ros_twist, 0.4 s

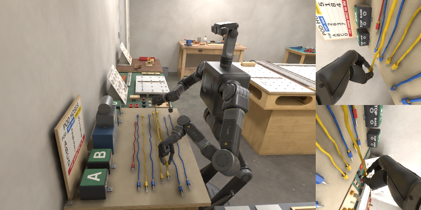R 333 -345 97, -1 -78 -63, 100 -2 0, 3, tips 19 34 124, 16 59 125, 6 45 62, -10 43 56, -22 42 51. L 338 318 98, 0 77 -63, -100 1 0, 2, tips 16 -36 124, 16 -60 125, 7 -45 62, -10 -43 55, -22 -42 50. Base. Camera 483 1093 784, -10 -90 -43, -99 9 5

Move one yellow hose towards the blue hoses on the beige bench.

right_twist: {linear: {x: -0.175, y: -0.029, z: -0.039}, angular: {x: 0.00, y: 0.00, z: 0.00}}
right_gripper: {position: 0.000}
right_thumb: {thumb_x: -0.003, thumb_y: -0.003, thumb_z: 0.000}
right_index: {index_x: 0.003, index_y: -0.003, index_z: 0.001}
right_middle: {middle_x: 0.000, middle_y: 0.000, middle_z: 0.000}
right_ring: {ring_x: 0.000, ring_y: 0.000, ring_z: 0.000}
right_little: {little_x: 0.000, little_y: 0.000, little_z: 0.000}
left_twist: {linear: {x: -0.183, y: -0.033, z: -0.030}, angular: {x: 0.00, y: 0.00, z: 0.00}}
left_gripper: {position: 0.000}
left_thumb: {thumb_x: -0.001, thumb_y: 0.014, thumb_z: 0.007}
left_index: {index_x: -0.003, index_y: -0.012, index_z: 0.005}
left_middle: {middle_x: 0.000, middle_y: 0.000, middle_z: 0.000}
left_ring: {ring_x: 0.000, ring_y: 0.000, ring_z: 0.000}
left_little: {little_x: 0.000, little_y: 0.000, little_z: 0.000}
cmd_vel: {linear: {x: 0.000, y: 0.000}, angular: {z: 0.000}}
